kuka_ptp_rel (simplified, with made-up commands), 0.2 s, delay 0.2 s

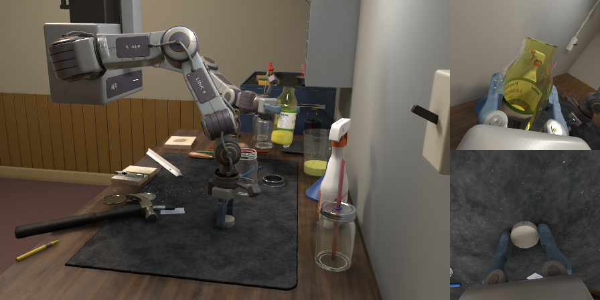R joints 103 -14 -18 84 -22 -18 -148, 417 -212 21, 0 0 -100, -26 -96 0, 41. L joints 69 45 82 91 -23 1 81, 550 90 249, 73 -68 0, -68 -73 11, 67. Torso joints 645. Base. Camera 570 -1164 483, -16 95 -28, 99 17 1

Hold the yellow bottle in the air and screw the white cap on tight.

R: PTP_REL {A1 4.29, A2 -0.80, A3 -0.14, A4 3.44, A5 -1.17, A6 -0.85, A7 -0.40}
R: GRIP(31.2)
L: PTP_REL {A1 0.24, A2 -1.98, A3 -0.38, A4 1.88, A5 2.00, A6 -2.92, A7 -2.46}
L: GRIP(57.6)
